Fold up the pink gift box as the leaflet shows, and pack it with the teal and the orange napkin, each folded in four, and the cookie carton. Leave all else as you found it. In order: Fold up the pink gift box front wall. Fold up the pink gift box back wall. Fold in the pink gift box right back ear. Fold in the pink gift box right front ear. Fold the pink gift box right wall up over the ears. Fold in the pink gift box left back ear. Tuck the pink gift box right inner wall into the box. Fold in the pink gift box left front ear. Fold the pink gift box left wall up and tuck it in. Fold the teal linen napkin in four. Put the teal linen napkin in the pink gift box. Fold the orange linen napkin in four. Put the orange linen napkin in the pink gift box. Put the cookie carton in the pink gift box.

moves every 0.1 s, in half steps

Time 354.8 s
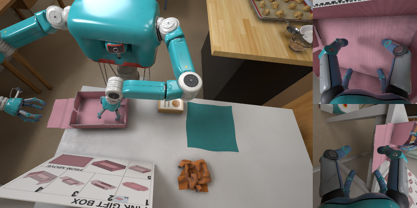C562 R360675331574567503550447431080t500451623i545500623m500544623r456500623e313635401 L446672333467594499565523573100t500557623i557500623m500443623r443500623e536622338

R500518500500500487500t500503500i489500499m500488499r512500499
R502516501501500489500t500503500i498500500m500498500r502500500
R502516501501500489500t500507499i491500499m500491499r508500499
R503516499501500489500t500503500i503500500m500504500r496500500
R503516499501500489500
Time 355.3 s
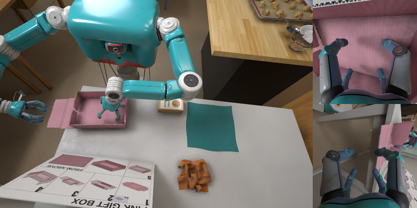C562 R360681331583556503542442431064t500460623i537500622m500537623r463500623e315640400 L446672333467594500565523573100t500557624i557500623m500443623r443500623e536622338

R503516499499500488500i504500501 Lt500500499
R502516501499500488500 Lt500500499
R502516501501500489500
R502516501500500491500 Lt500500501r499500501
R507514499499500493500
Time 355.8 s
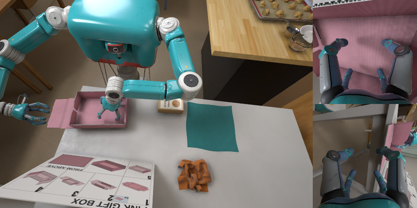C562 R361686331588548503536438431070t500459623i542500623m500542623r458500623e317646399 L446672333467594499564523573100t500557622i557500623m500443623r443500623e536622338

R512510499500500496500
R513508500500500496500
R513508500
R512508499501500498500
R512506499501500498500
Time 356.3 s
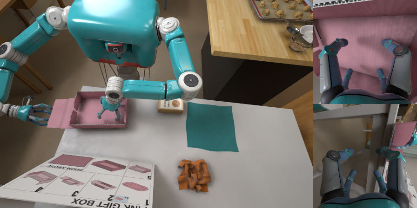C562 R364689331589545503534437431070t500459623i542500623m500542623r458500623e319649399 L446672333467594499565523573100t500557623i557500623m500443623r443500623e536622338

R508504502
hold
hold
Lt500500501
R503496499
R514496499
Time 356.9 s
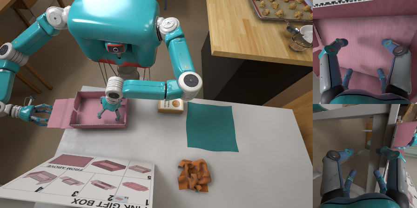C562 R365690331590544503534437430070t500459623i542500623m500542623r458500623e319650399 L446672333467594499565523573100t500557623i557500623m500443623r443500623e536622338

R523492499
R518478501501500503500e492484502
R506464501501500507500
R502456501500500509500
R503456499500500509500
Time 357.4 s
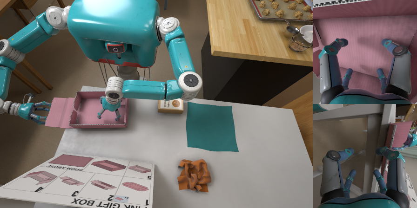C562 R369683331587549503537438430070t500459623i541500623m500542623r458500623e317645400 L446672333467594499565523573100t500557623i557500623m500443623r443500623e536622338

R505456498500500509500
R509458500500500509500i501500499
R511460501500500509500
R512458499500500509500
R516460500500500509500i502500500
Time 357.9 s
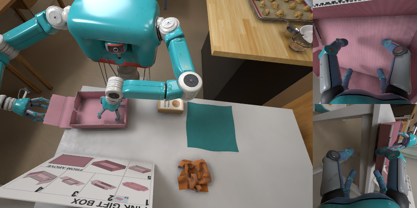C562 R371672331583556503542441431070t500458623i541500623m500542623r458500623e314638400 L446672333467595499565523573100t500557623i557500623m500443623r443500623e536622338

R518462501500500509500i502500500
R519464499500500509500
R521466500500500509500i503500501e498470492 Lt500500499
R522466501501500512500e499468490 Lt500500499
R522468501500500513500
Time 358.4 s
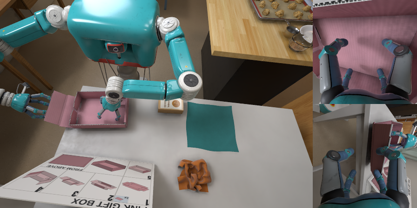C562 R376664331578563503547445431070t500458623i542500623m500542623r458500623e314631398 L446672333467594499564523573100t500557623i557500623m500443623r443500623e536621338

R522470501499500515500 Lt500500501
R524470502499500518500
R527470501499500518500i501500500
R527472501499500518500
R530474500499500518500
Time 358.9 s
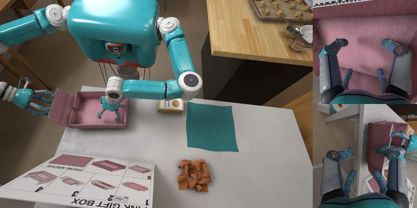C562 R382657331566575502556453431070t500458623i542500623m500542623r458500623e315625394 L446672333467594499565523573100t500557623i557500623m500443623r443500623e536621338

R531476501500500521500i501500500
R531478501500500521500
R531480501499500518500i501500500
R531482501499500518500
R531486501499500518500
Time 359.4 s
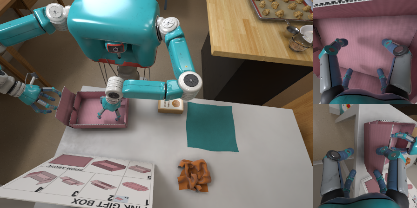C562 R390653332552586502563464432070t500458623i542500623m500542623r458500623e319619387 L446672333467594499565523573100t500557623i557500623m500443623r443500623e536621338

R521490500
hold
R501498498500502500500 Lr498500500
hold
hold
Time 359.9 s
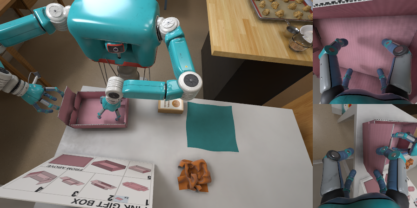C562 R392652332549587502564465431070t500458623i542500623m500542623r458500623e321618385 L446672333467594499565523573100t500557623i557500623m500443623r443500623e536621338

R509502500500500504500 Lt500500501
R517508502499500511500
R522502501499500518500
R522494501499500522500
R521490500499500520500
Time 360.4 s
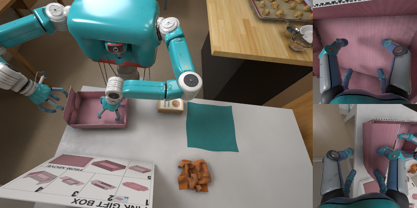C562 R396653332538592501568473432070t500458623i542500623m500542623r458500623e325616380 L446672333467594499565523573100t500557623i557500623m500443623r443500623e536621338

R518492501499500518500
R515494501500500516500i500500501
R515494501500500516500
R515496501499500515500
R518498501499500515500i501500500
